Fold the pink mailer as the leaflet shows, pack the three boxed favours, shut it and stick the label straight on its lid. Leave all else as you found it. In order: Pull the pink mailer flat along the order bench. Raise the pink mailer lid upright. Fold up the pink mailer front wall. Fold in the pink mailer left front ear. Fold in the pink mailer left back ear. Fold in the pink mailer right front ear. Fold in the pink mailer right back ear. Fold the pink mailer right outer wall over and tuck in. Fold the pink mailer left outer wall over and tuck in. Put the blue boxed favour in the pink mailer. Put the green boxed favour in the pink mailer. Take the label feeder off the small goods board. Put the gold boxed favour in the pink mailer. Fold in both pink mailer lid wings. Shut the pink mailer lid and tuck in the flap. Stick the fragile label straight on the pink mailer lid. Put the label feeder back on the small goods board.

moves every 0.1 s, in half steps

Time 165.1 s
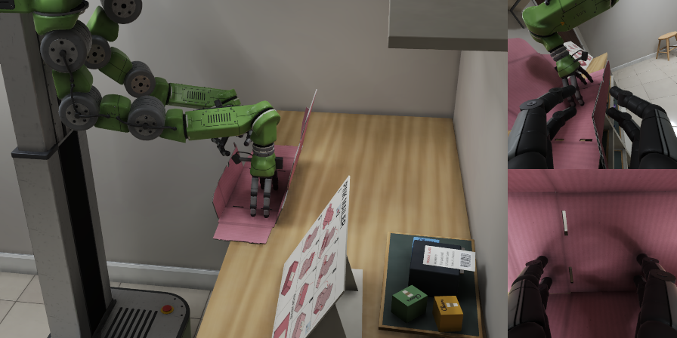C529 R502763686500600500520500598126t519426647i518574647m482574647r482426647e426696681 L480744737511513402412547496049t518533647i518467647m482467646r482533646e405706777

hold
L503502503507500502500
L507504516530498505500
L509508527549494511500
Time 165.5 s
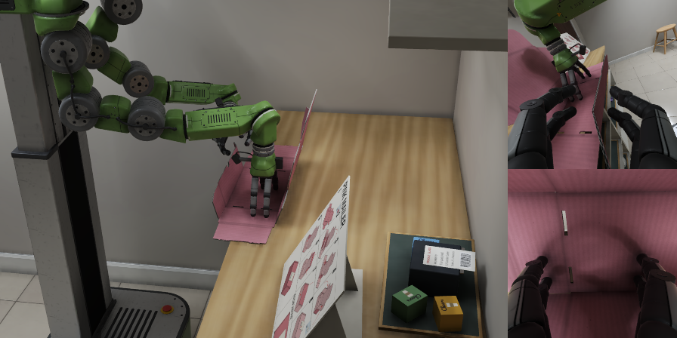C529 R502763686500600500520500598126t519426647i518574647m482574647r482426647e426696681 L481745739512526404411545501049t518533647i518467647m482467646r482533646e404706777

R501502499500500500500t499506502 L501500499500500500500
Ri500494503
R501504499
Rt500501500i500497501r500501500
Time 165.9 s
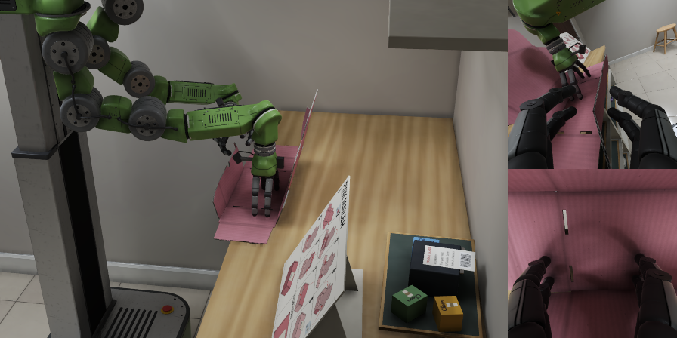C529 R503763686500600500520500598126t518430648i518571648m482572648r482429648e426696681 L481745738512522403411545500049t518533647i518467647m482467646r482533646e404706777

Ri500498501m500498500 L496500498
Rt500499500m500499500r500500499
R496510498t500499500i500499500r500499500 L500500503508504506500
R497516500t500498500i500499500m500501500r500499500 L502500511521508513500
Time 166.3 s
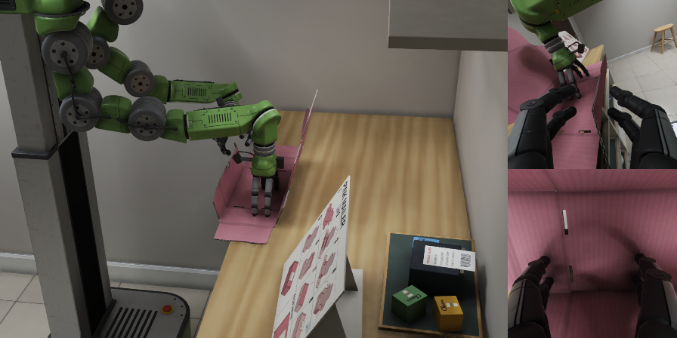C529 R503763686500600500520500598126t518429648i518571648m482571647r482428647e426696681 L481745739509526404410543503049t518533647i518467647m482467646r482533646e405705777

R494522500i500500499r500499500 L507500519529510516500
R494528500m500501500r500499500 L508502517532512519500
R494530497t500499499i500501499m500502499 L509504516532512519500
R494532497501502501500t500498499i500502500 L509504516530512521500
